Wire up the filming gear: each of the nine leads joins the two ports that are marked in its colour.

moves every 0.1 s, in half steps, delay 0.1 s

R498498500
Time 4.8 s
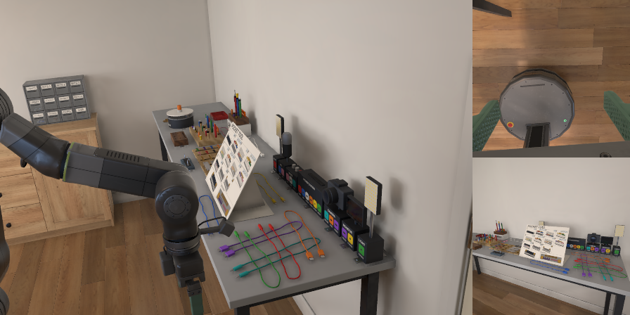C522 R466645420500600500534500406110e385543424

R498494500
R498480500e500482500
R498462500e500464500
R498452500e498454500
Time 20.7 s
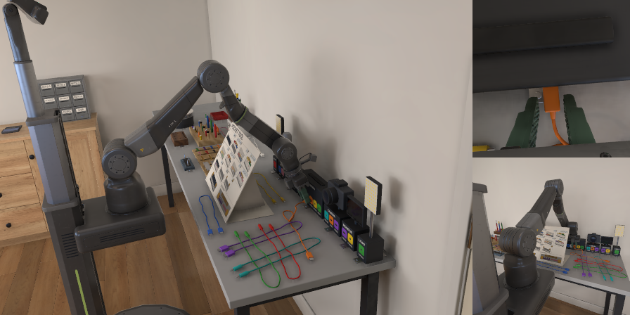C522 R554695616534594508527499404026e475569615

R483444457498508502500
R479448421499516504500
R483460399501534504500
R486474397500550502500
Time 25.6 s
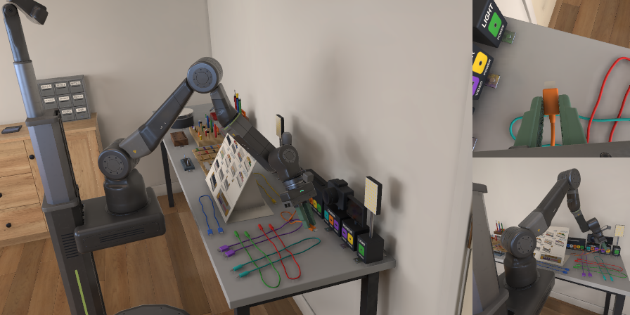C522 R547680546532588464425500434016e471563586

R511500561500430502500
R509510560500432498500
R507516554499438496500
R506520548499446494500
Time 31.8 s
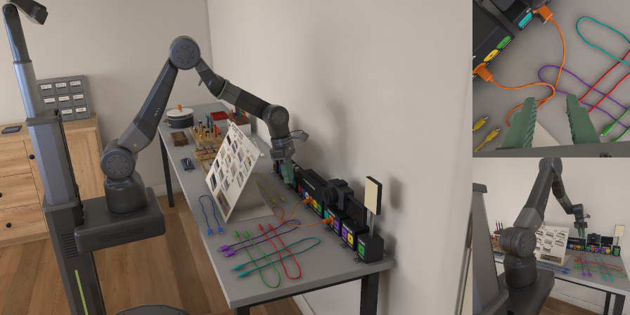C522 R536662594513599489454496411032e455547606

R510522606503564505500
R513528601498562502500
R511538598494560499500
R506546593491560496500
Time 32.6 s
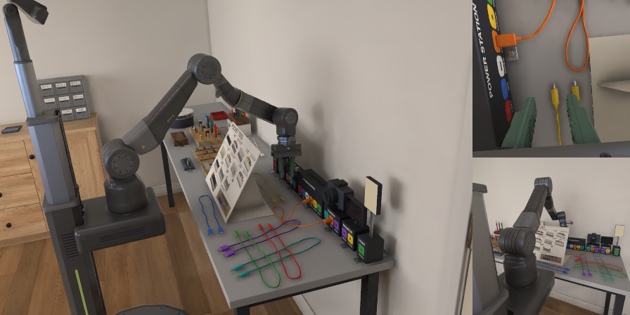C522 R537679635495598479402492483032e467567632

R475558509498526500500
R486540503502514500500
R494520499502506500500
hold
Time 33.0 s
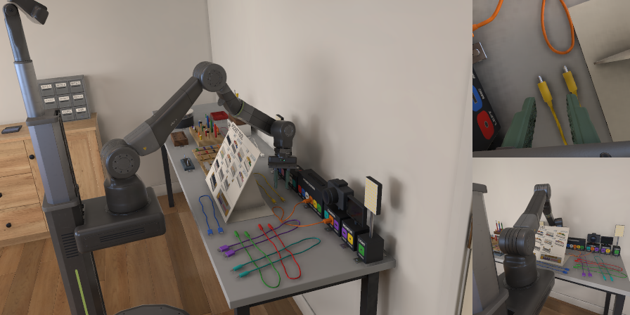C522 R532692638491597477400491503032e471574637

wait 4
R500498498
hold
R500500498
hold
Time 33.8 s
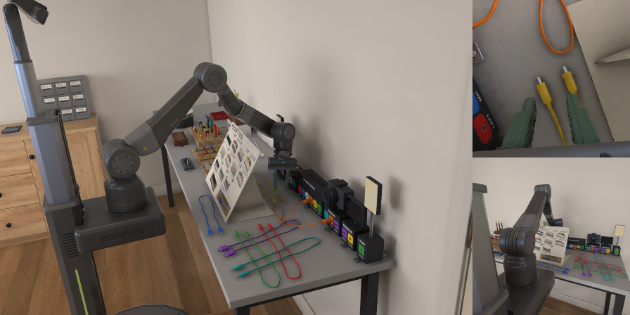C522 R532693638490597478400491504032e471574636

hold
R502516498500510500497
R505534497500518500500
R504544499
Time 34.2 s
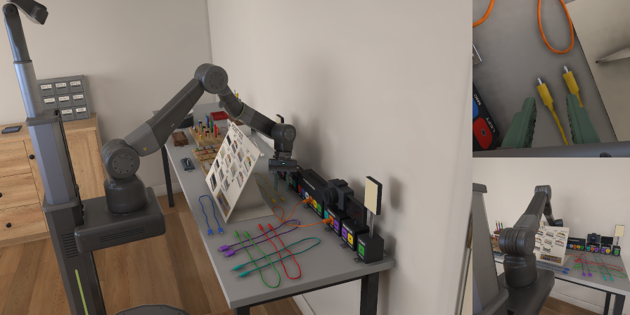C522 R533696638489597478401491509032e472575637

R500540500500504498500
R498528498
R498518498
R498510498
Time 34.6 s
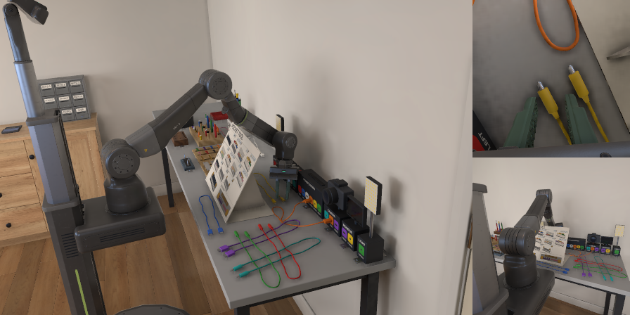C522 R533703638489597478401492512029e475581638

hold
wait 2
R500498500500500502471
hold
R500498500
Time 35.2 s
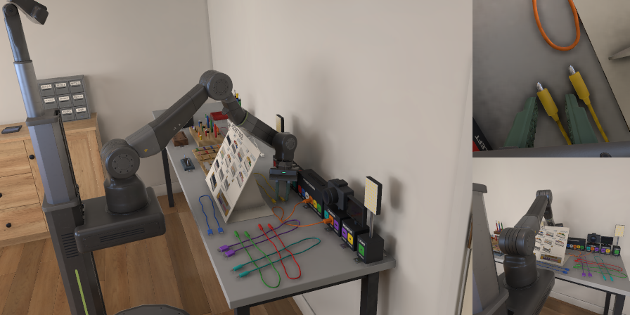C522 R533704638489597479401492512029e475582638

hold
hold
hold
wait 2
R500472498
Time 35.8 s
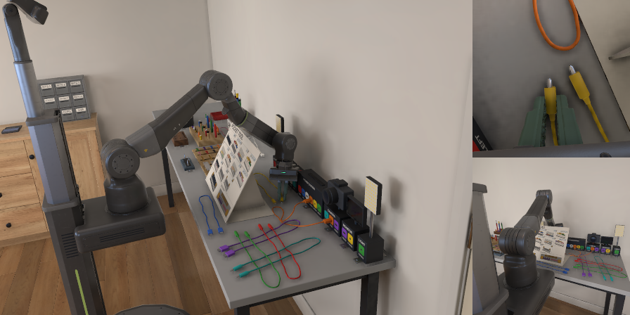C522 R533704638489597479401492512011e475582638

R501444496500498500500
R510416479500484500500
R518404459500468498500
R529414435500456498500
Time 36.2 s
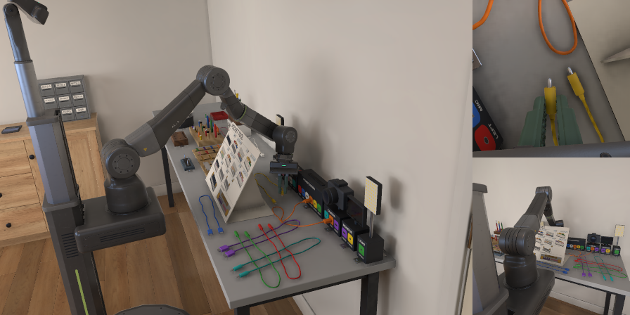C522 R534694636490597478401492507011e472575635

R535438415500448498500
R538462402500444498500
R538476398502442498500
R537488396502442498500
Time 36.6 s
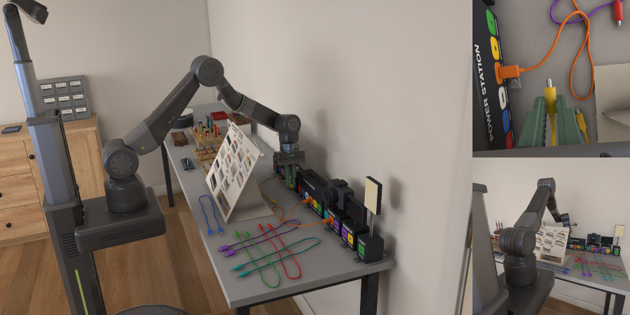C522 R541680619500597476405493471011e469566625

R535494396499442496500
R533500397499442496500
R532502399502444498500
R530506402502444498500
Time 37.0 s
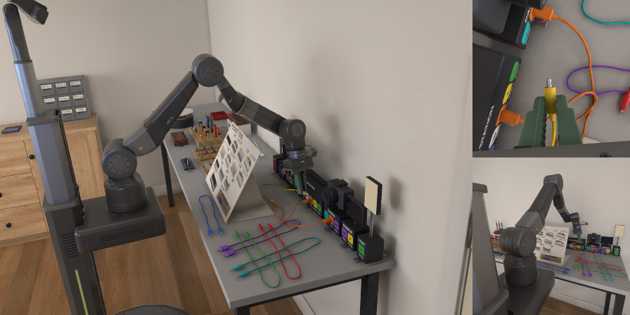C522 R549679597512597480426495433011e471563612

R529508404502444498500
R527512404502446500500
R525514405502446500500
R523518405502446498500
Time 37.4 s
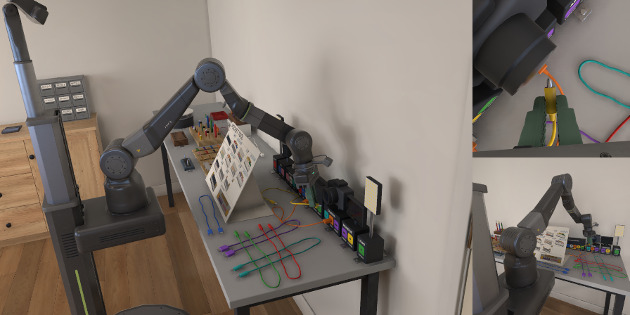C522 R556681576519597488458497409011e474566598

R523518407502446498500
R523524407502446500500
R522528411502448500500
R521534426500454500500
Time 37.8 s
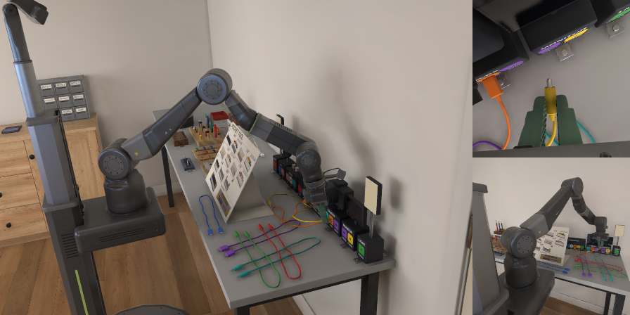C522 R561686555522597499497499400011e478573583

R517538445500460500500
R513538473500474498500
R509530492500488498500
R505514503
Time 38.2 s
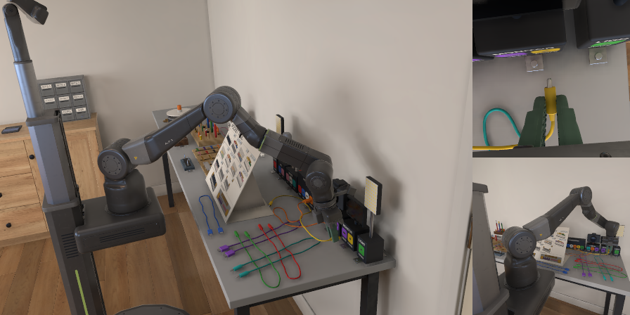C522 R565694543522597506525500403011e483585573

R501504504
hold
hold
hold
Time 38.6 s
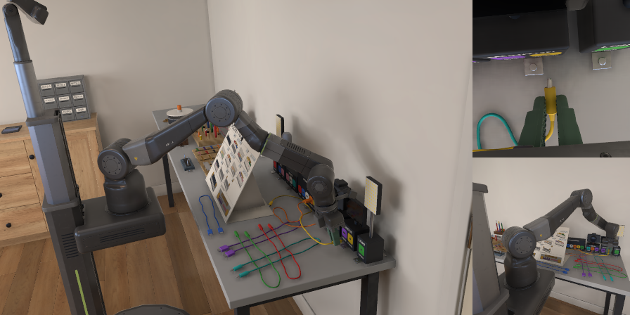C522 R566697543522597506527500404011e484587573

hold
hold
R497496503
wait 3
R509498504
R520498506
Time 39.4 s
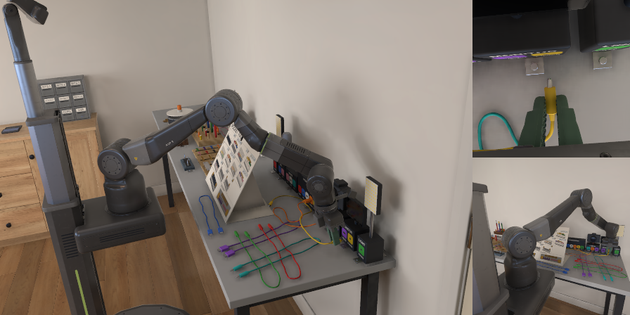C522 R566696543522597506527500404011e484587573

R522498508
R518498506
R513496505
R511496506
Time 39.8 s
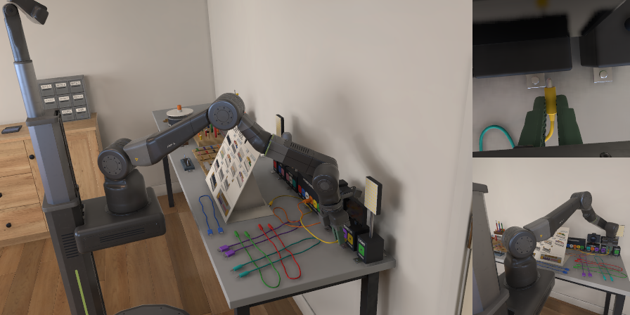C522 R571696544522597506527500404011e486590574

R511498506
R511498504
hold
hold
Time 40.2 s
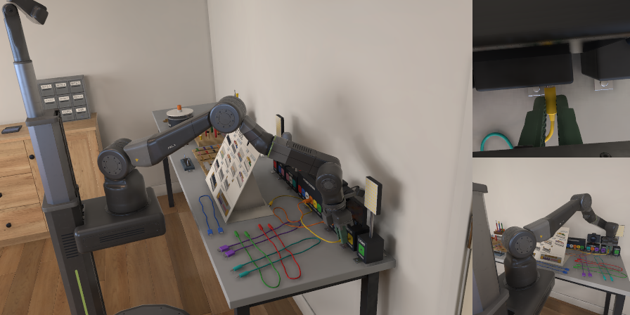C522 R573697545521598506527500404011e487593575

hold
R511496504
R518496506
R522496508
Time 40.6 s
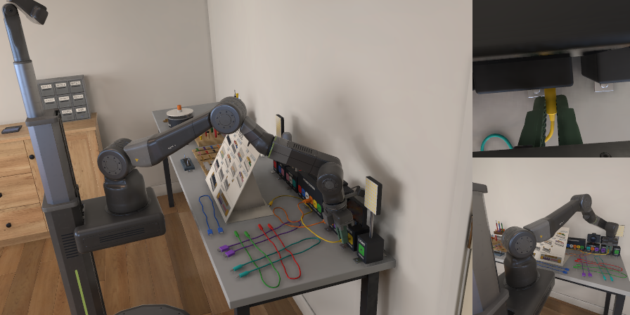C522 R574697545521598506527500404011e487594575

R522496508
R522496508
hold
hold
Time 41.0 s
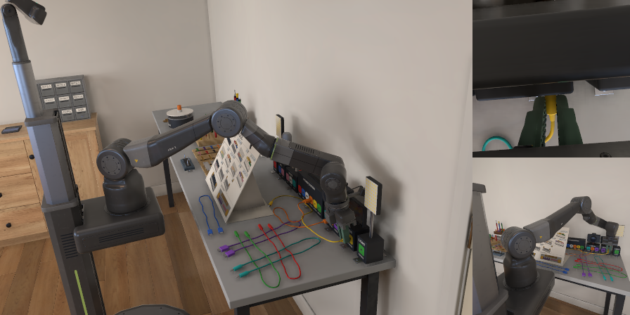C522 R575696545519598506527501404011e488596575

R509496502
R498496498
R496496499
R496496501
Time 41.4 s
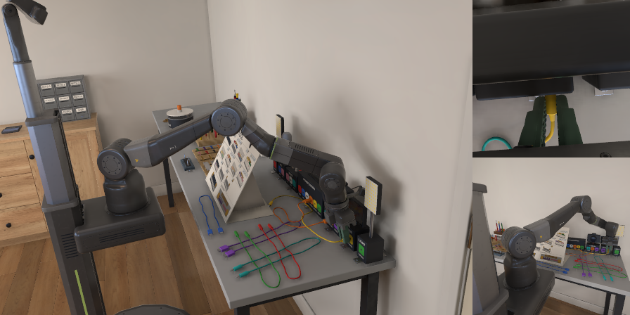C522 R575697545520598506527500404010e488595575

hold
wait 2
R496496501500500500520
hold
hold
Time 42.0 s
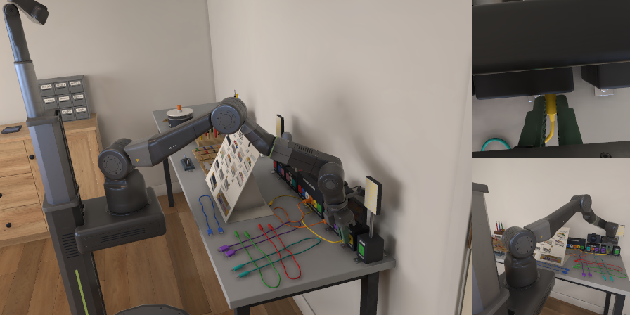C522 R575697545522597506527500404010e487593575

hold
hold
hold
R498494500
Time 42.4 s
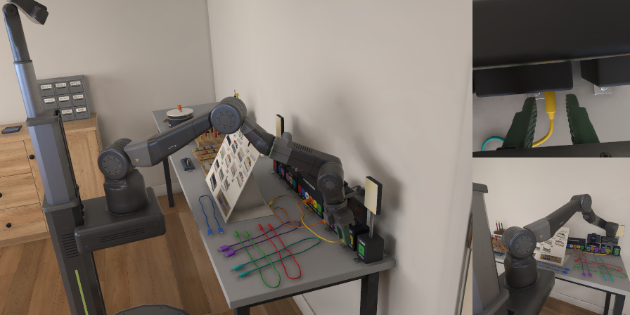C522 R574696545522597506527500404030e487593575

R494472501
R486448503500506500500
R470438521498528498500
R452446543498550498500
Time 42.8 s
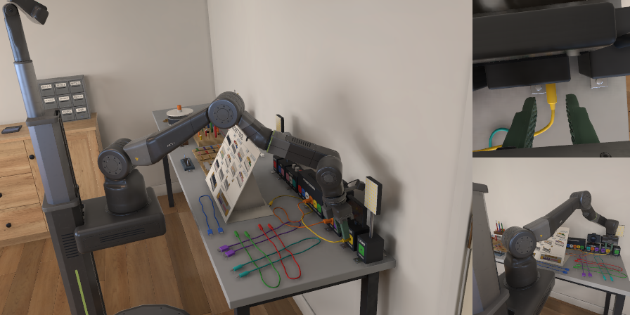C522 R572689546522597505522500403030e485589575

R444458563498560500500
R443474569496564501500
R446486573496564501500
R448490574496564501500
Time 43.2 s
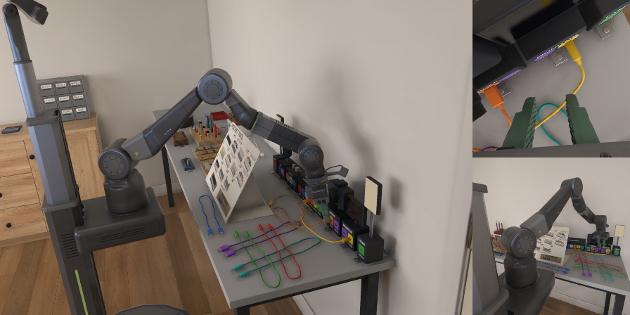C522 R561682559522597492478497403030e478572586

R449492576496564501500
R449496578498564502500
R451498578498566502500
R452500580497568503500
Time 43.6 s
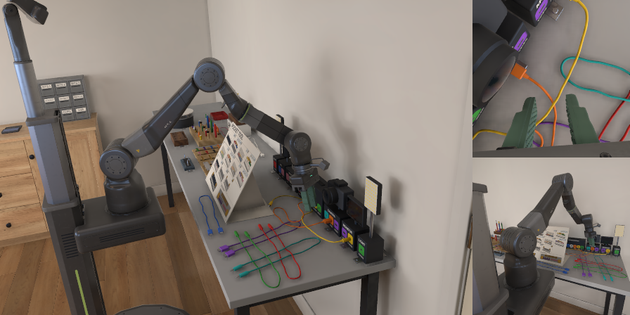C522 R551681575514597481436495423030e473565598

R450500584497570503500
R449502587497570503500
R449504589497572503500
R450506592498572502500
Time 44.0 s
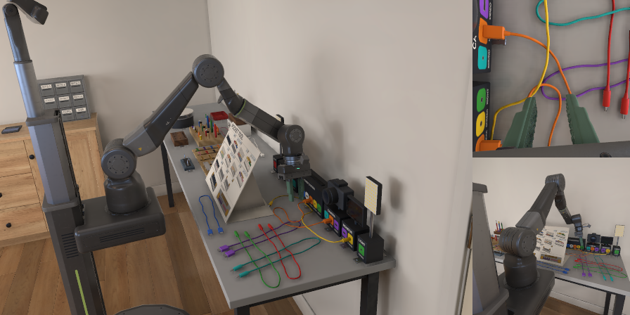C522 R540681594501597474407491465030e471564610

R451508594498572502500
R451512594499572504500
R449518597499572504500
R451522594499570504500
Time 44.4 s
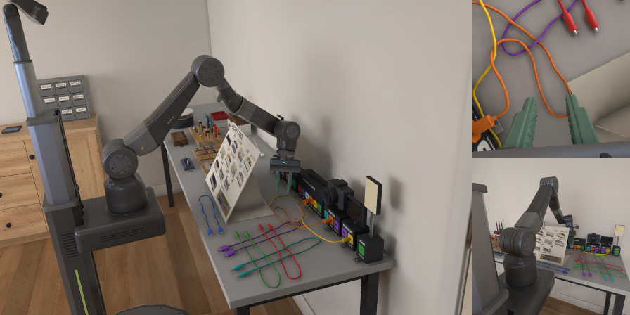C522 R530684614485596477402489518030e470566621

R456524583499562504500
R465528567501552504500
R477528544501536504500
R486526521500522502500
